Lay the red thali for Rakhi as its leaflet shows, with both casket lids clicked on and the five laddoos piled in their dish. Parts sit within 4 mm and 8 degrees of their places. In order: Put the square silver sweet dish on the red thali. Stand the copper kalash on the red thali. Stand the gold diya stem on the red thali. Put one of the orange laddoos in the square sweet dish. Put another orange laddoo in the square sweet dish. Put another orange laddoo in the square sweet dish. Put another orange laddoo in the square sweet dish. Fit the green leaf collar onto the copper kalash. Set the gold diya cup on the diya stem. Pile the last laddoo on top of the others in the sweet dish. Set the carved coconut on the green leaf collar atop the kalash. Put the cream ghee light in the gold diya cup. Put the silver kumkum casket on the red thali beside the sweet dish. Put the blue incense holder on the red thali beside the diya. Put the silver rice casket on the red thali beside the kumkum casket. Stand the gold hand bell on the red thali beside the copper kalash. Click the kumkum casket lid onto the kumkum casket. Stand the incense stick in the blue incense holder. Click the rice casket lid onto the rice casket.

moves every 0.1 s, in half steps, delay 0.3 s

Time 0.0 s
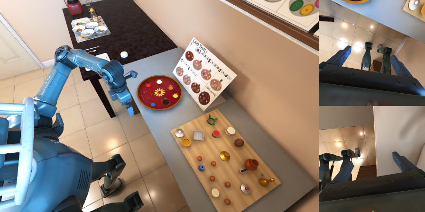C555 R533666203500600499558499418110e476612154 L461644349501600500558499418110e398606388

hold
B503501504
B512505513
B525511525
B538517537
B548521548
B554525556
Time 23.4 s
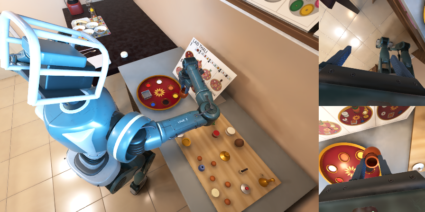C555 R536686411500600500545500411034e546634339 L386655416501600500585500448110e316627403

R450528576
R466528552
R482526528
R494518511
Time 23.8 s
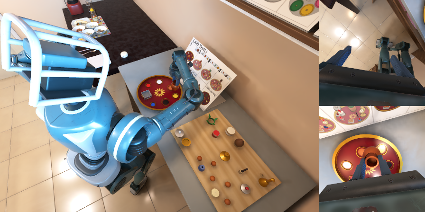C555 R523690430500600500545500411034e532636356 L386654416501600501585500448110e316626403

hold
hold
hold
R502502498
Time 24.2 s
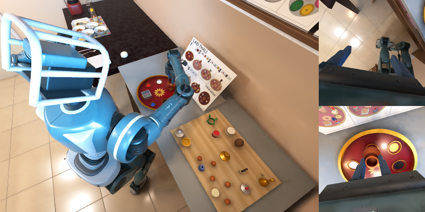C555 R519695436501600501545500411034e527638360 L386654416501600500585500448110e316626403

R502506498
R502510498
R502510500
R502512500
R500512500
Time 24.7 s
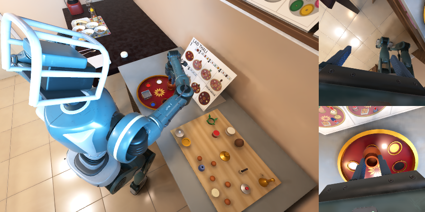C555 R520696435501600501545500411034e528638360 L386654416501600500585500448110e316626403

R498512500
R500510500
R500512500
R500500500
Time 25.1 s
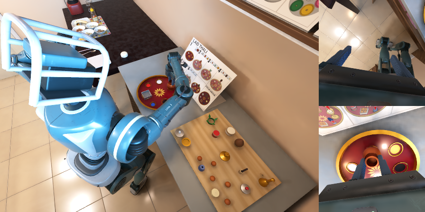C555 R520698435501600501545500411034e527640360 L386654416501600500585500448110e316626403

hold
hold
hold
hold
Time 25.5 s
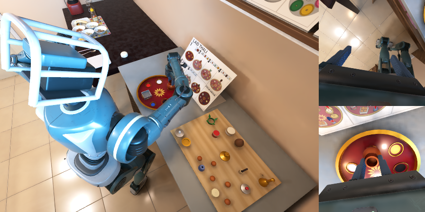C555 R520698435501600501545500411034e527640360 L386654416501600500585500448110e316626403

hold
R500500500500500500514
hold
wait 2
R500490500
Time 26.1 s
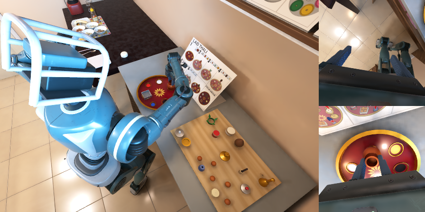C555 R520698435501600501545500411039e527640360 L386654416501600500585500448110e316626403

R500472498
R509456483
R525456455
R541464427
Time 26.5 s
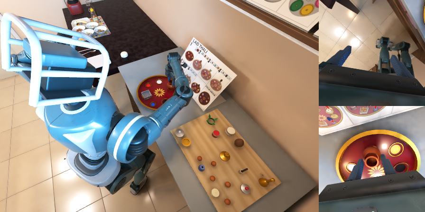C555 R520696435501600501545500411048e528639360 L386654416501600500585500448110e316626403

R550474406498500500500
R553480399e571490403
R556486395
R556490393
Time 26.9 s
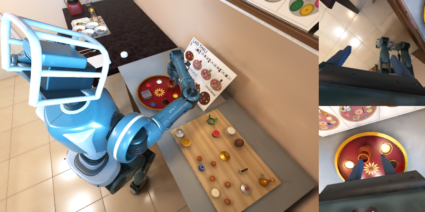C555 R526689425501600501545501411048e540637347 L386654416501600500585500448110e316626403

R556494393
R556494395
R556496395
R556498395
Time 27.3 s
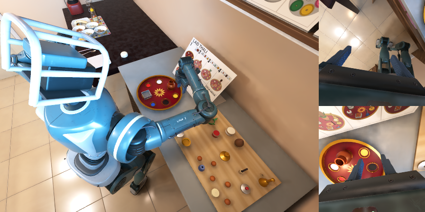C555 R537686403501600501545500411048e552636326 L386654416501600500585500448110e316626403

R556498395e512486393
R556498395
R556496395
R556498395
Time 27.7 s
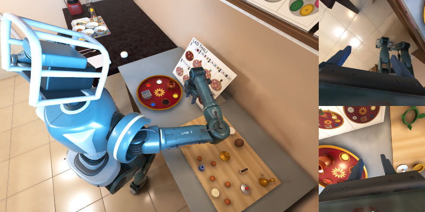C555 R549685382501600501545500411048e556634303 L386654416501600500585500448110e316626403

R558498397
R556502397
R556504397500500498500
R556506397
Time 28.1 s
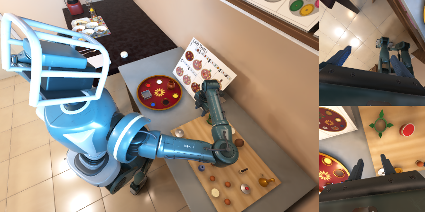C555 R561684360501600500545500411048e554632282 L386654416501600500585500448110e316626403

R556508397
R556510397
R555514399
R553518401
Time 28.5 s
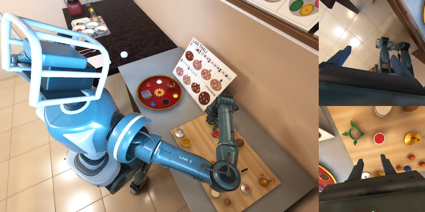C555 R572685338501600501545500411048e547628264 L386654416501600500585500448110e316626403

R550522410
R539524429
R527524453e492502487
R514520474
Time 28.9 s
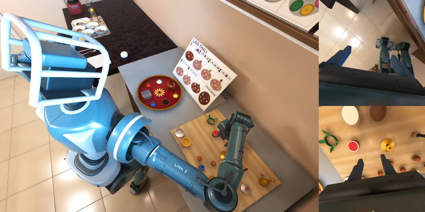C555 R584689317501600500545500411048e541625254 L386654416501600500585500448110e316626403

hold
R500504498
hold
hold
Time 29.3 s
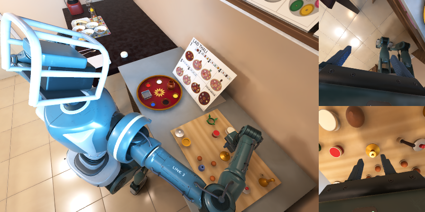C555 R589693308501600500545499411048e539625252 L386654416501600500585500448110e316626403

hold
R500516500500500500496
R502532500
R502542500
R502538502
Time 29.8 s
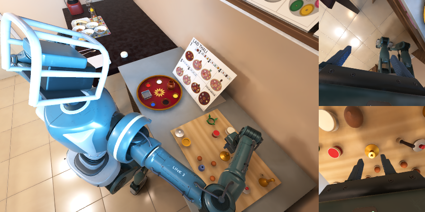C555 R589693308501600500545499411048e539625252 L386654416501600500585500448110e316626403

R500530500
R500520500
R500512500
hold
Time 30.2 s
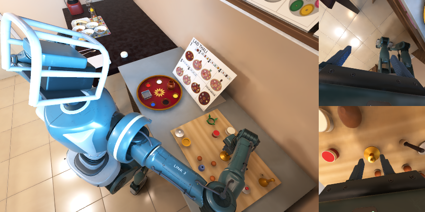C555 R589702308501600500545499411044e541626254 L386654416501600500585500448110e316626403

hold
hold
R500500500500500500469
hold
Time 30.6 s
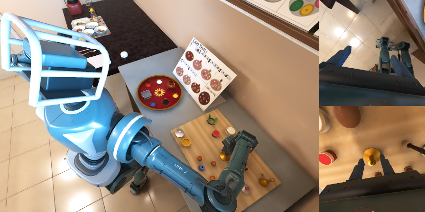C555 R589703308501600500545499411044e541626254 L386654416501600500585500448110e316626403

hold
hold
hold
hold
hold
